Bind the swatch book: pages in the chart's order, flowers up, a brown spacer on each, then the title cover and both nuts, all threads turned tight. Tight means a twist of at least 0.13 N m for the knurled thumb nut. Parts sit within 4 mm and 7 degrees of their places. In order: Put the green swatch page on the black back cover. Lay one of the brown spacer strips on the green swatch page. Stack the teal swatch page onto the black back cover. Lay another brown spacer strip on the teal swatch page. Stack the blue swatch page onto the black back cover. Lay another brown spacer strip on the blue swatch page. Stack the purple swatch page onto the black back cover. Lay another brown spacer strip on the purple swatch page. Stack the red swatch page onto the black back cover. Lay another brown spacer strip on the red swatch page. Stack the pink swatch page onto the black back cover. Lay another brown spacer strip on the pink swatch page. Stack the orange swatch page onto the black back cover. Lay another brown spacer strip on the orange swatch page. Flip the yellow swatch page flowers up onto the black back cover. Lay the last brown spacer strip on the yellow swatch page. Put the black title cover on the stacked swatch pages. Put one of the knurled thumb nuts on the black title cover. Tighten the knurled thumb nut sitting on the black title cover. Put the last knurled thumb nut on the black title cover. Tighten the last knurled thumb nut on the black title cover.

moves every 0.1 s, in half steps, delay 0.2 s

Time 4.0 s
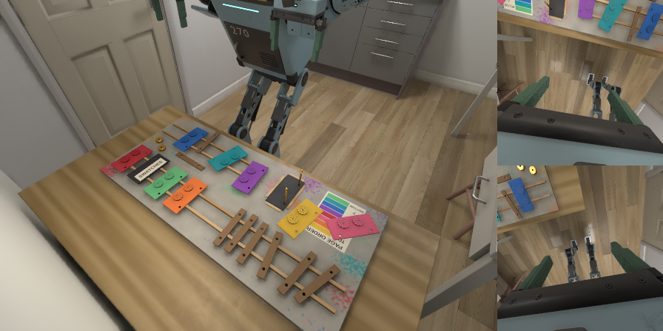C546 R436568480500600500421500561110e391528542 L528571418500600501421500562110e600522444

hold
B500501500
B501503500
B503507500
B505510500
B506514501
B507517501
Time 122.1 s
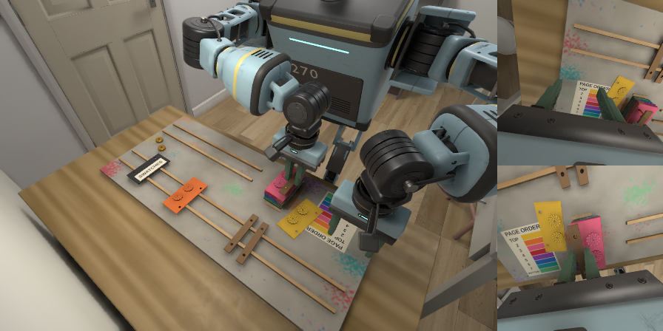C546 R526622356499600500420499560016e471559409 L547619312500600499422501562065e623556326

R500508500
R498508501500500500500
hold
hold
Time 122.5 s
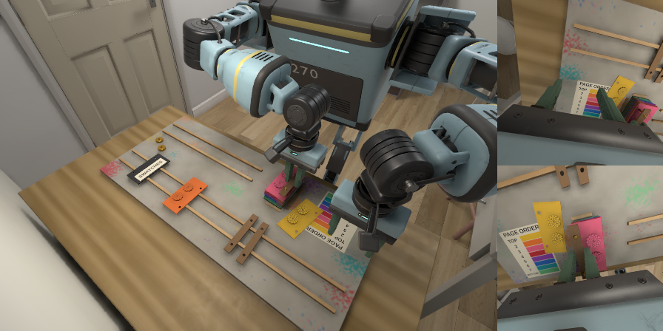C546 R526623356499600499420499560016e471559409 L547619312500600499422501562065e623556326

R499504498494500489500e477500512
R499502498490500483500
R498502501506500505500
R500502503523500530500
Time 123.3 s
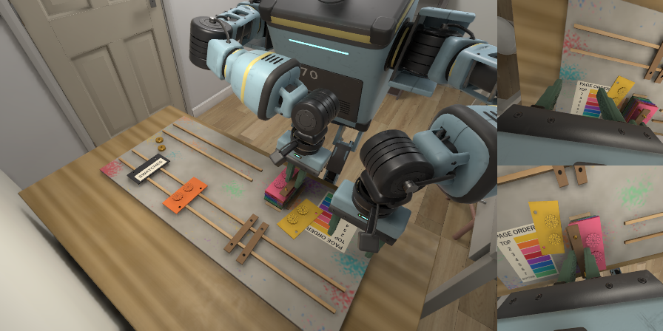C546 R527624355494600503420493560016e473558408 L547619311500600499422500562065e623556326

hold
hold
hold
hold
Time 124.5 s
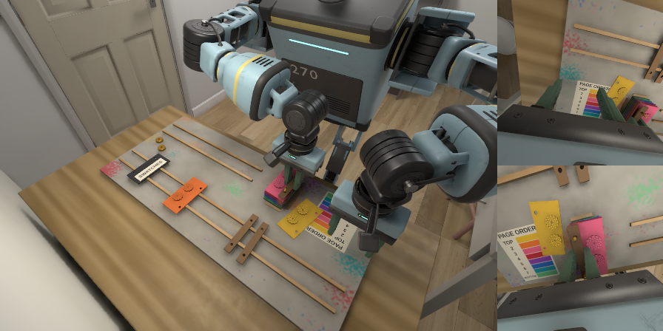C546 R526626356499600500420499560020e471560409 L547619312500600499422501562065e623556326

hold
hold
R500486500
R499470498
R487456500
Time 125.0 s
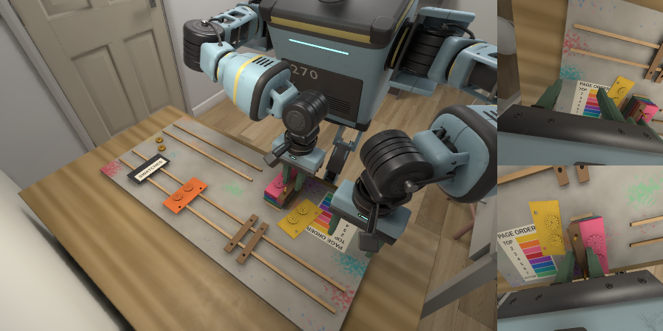C546 R526626356499600500420499560024e471559409 L547619312500600499422501562065e623556326

R470452500500500500540
R441466501500500500540
R414488502500500500540
R391500504
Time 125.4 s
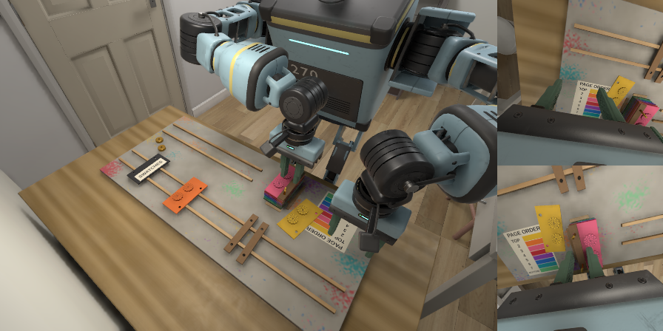C546 R522617356499600499420500560037e467555412 L547619312500600499422501562065e623556326

R381502504
R377500502
R377500502
R378500504502500499500e455502543
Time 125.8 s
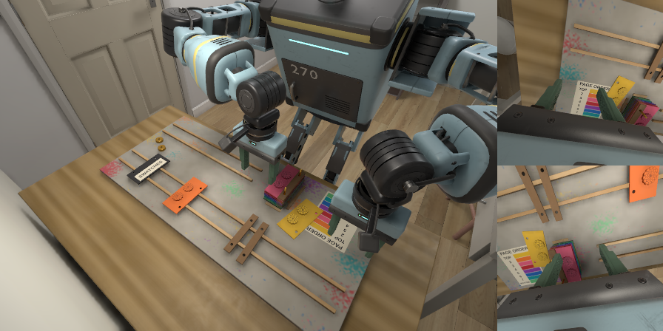C546 R498616356499600499420500560070e453556421 L547619312500600499422501562065e623556326

R378504504e461502542 Le496494501
R385512503e470508533
R400522503
R427532502
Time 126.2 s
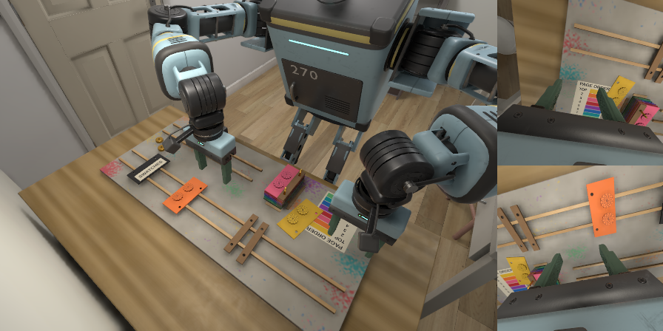C546 R471617356500600500420500560070e444557430 L547619312500600499422501562065e623555326

R454534502
R478520501
hold
R502500499
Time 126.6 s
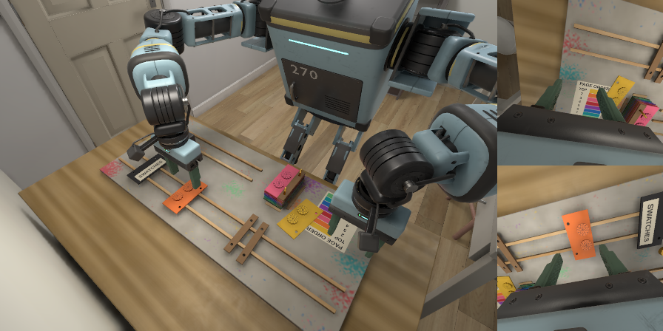C546 R458622357500600500420500559070e442560432 L547619312500600499422501562065e623555326

hold
hold
hold
hold
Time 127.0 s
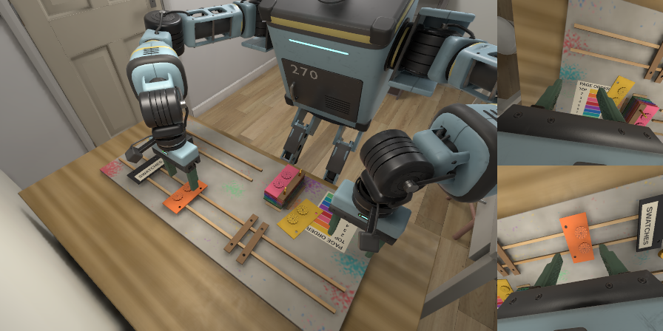C546 R457623357500600500420500560070e442561432 L547619312500600499422501562065e623555326

R495510494
R492524486
R493542488
R498550494
R499544498
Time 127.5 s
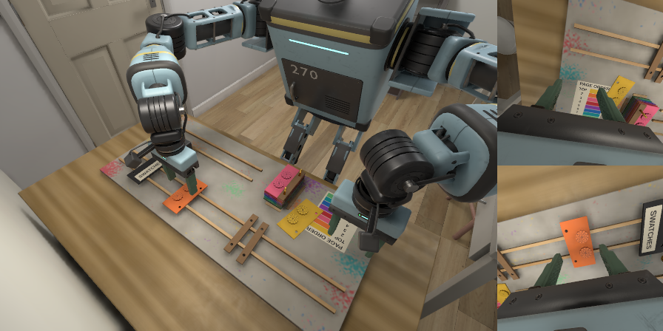C546 R456628354500600500420500560070e444564431 L547619312500600499422501562065e623555326

R497530500
R498518501
R500508500
hold
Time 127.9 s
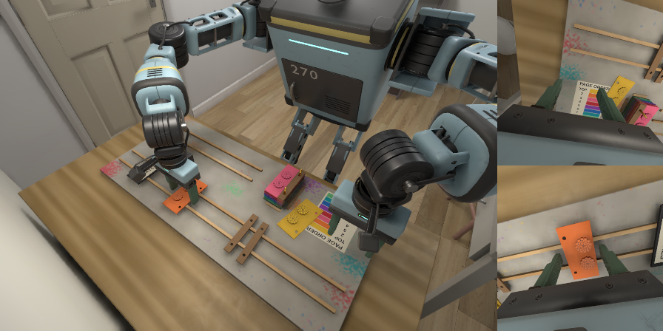C546 R456635354500600500420500560070e444568430 L547619312500600499422501562065e623555326

R500500500500500500480
hold
hold
hold
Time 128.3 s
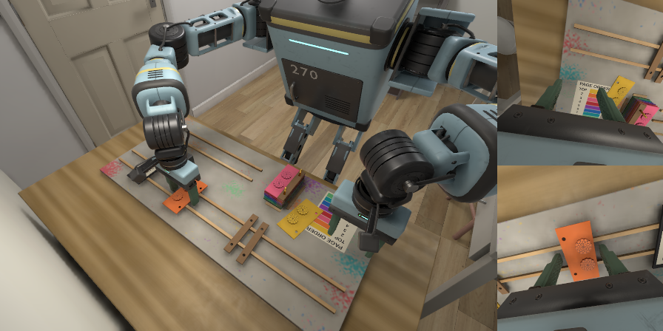C546 R456636354500600500420500560056e444568430 L547619312500600499422501562065e623555326

hold
R500500500500500500495
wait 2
R506484501
R516462501
R544432502
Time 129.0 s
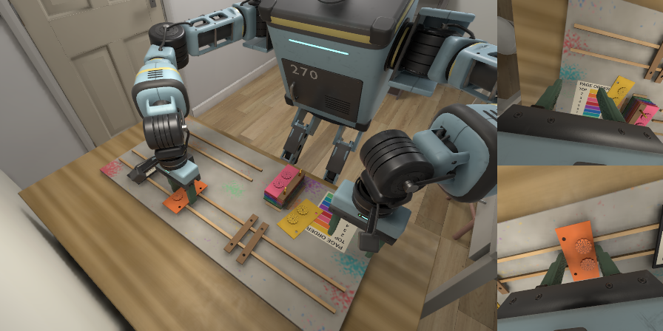C546 R456635354500600500420500560054e444567430 L547619312500600499422501562065e623555326

R575412504
R605418504e520446483
R624444505
R629472506
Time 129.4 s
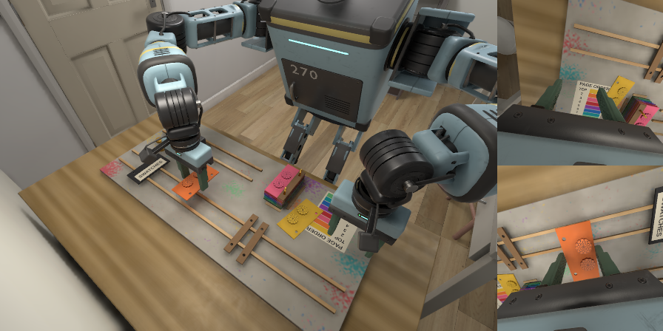C546 R471619355500600499420500560054e446558429 L547619312500600499422501562065e623555326

R630490508
R630498508500500500500
R629500506
R618504504
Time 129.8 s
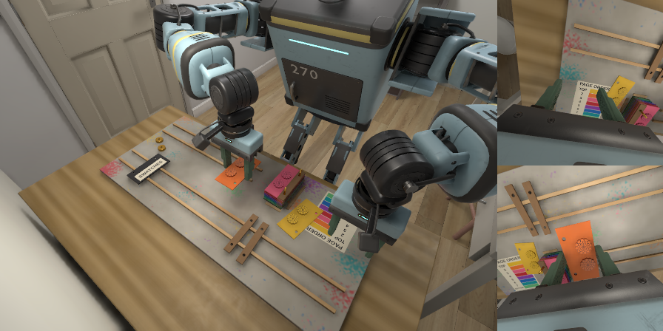C546 R499615357499600500420499560054e455554420 L547619312500600499422501562065e623555326

R601508505
R568518504
R535526504
R514520502
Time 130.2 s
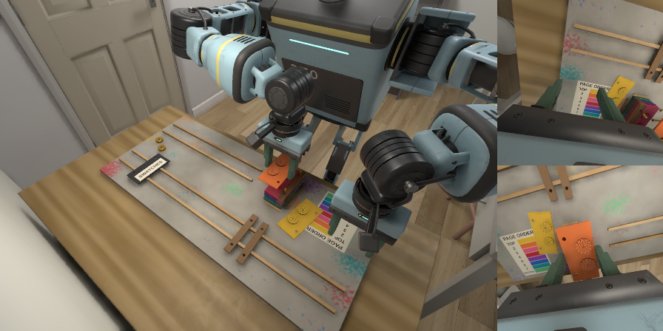C546 R521617359499600500420499560054e466555412 L547619312500600499422501562065e623555326

hold
hold
hold
R499502498
R499506498503502500500
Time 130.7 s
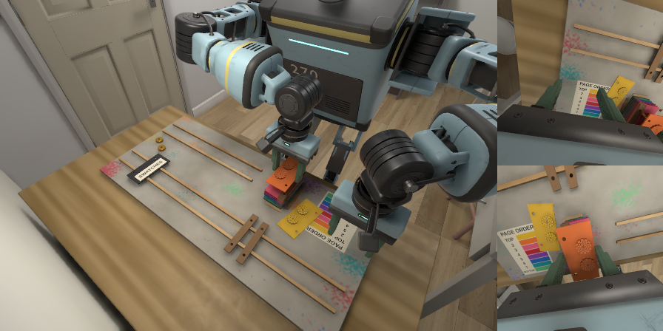C546 R523619359499600500420499560054e467557411 L547619312500600499422501562065e623555326

R499510498
R500510500
R500510500
R498510501
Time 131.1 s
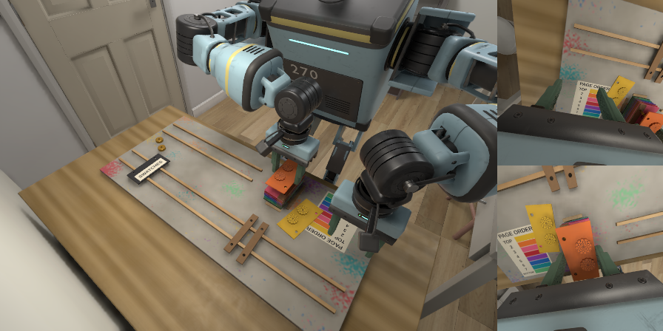C546 R522621358499600501420499560054e467558411 L547619312500600499422501562065e623555326

R500510500
R500508500
R500508500e502498499
R500510500e503498498
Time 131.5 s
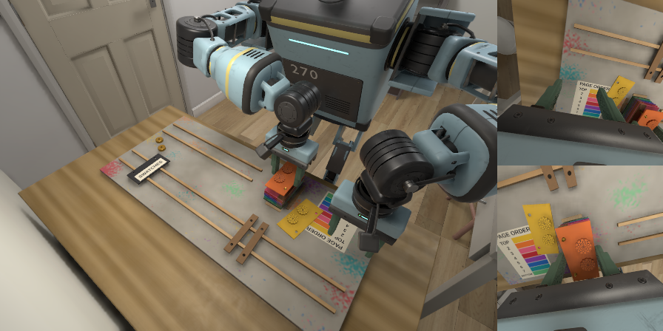C546 R522623359499600501420498560054e467559411 L547619312500600499422501562065e623555326

hold
R500502500
hold
hold
